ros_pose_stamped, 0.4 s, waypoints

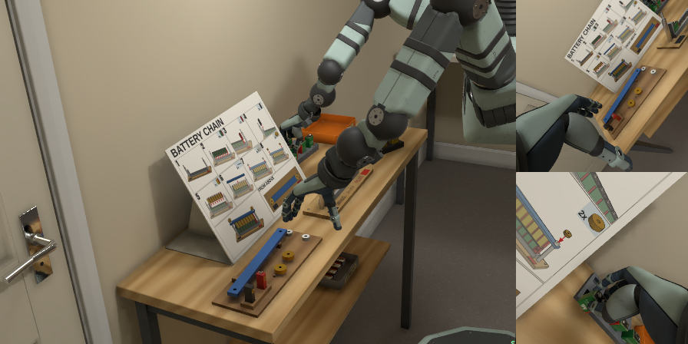R 584 -168 877, 1 -1 -100, 94 -33 2, 11, tips 13 27 104, 20 52 105, 0 49 104, -9 34 52. L 411 419 995, 0 0 -100, -94 34 0, 81, tips 13 10 103, 18 -89 104, 3 -89 105, -11 -90 102. Base. Camera 204 1479 1623, 26 -86 -43, -97 -25 -7
right_pose: {position: {x: 0.5843, y: -0.1680, z: 0.8765}, orientation: {x: 0.816, y: 0.579, z: 0.001, w: 0.010}}
right_gripper: {position: 0.0111}
right_thumb: {thumb_x: 0.0135, thumb_y: 0.0268, thumb_z: 0.1040}
right_index: {index_x: 0.0196, index_y: 0.0516, index_z: 0.1050}
right_middle: {middle_x: -0.0001, middle_y: 0.0495, middle_z: 0.1040}
right_ring: {ring_x: -0.0088, ring_y: 0.0342, ring_z: 0.0517}
left_pose: {position: {x: 0.4106, y: 0.4186, z: 0.9950}, orientation: {x: 0.574, y: -0.819, z: -0.002, w: 0.000}}
left_gripper: {position: 0.0806}
left_thumb: {thumb_x: 0.0126, thumb_y: 0.0103, thumb_z: 0.1033}
left_index: {index_x: 0.0177, index_y: -0.0890, index_z: 0.1043}
left_middle: {middle_x: 0.0034, middle_y: -0.0895, middle_z: 0.1053}
left_ring: {ring_x: -0.0106, ring_y: -0.0901, ring_z: 0.1021}
base: {forward: 0.0000, left: 0.0000, turn_left: 0.000}

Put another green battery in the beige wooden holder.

right_pose: {position: {x: 0.5059, y: -0.1007, z: 0.8831}, orientation: {x: 0.806, y: 0.592, z: 0.002, w: 0.011}}
right_gripper: {position: 0.0000}
right_thumb: {thumb_x: 0.0141, thumb_y: 0.0509, thumb_z: 0.0940}
right_index: {index_x: 0.0183, index_y: 0.0395, index_z: 0.1010}
right_middle: {middle_x: 0.0051, middle_y: 0.0404, middle_z: 0.1004}
right_ring: {ring_x: -0.0088, ring_y: 0.0352, ring_z: 0.0491}
left_pose: {position: {x: 0.4107, y: 0.4189, z: 0.9948}, orientation: {x: 0.574, y: -0.819, z: -0.002, w: 0.000}}
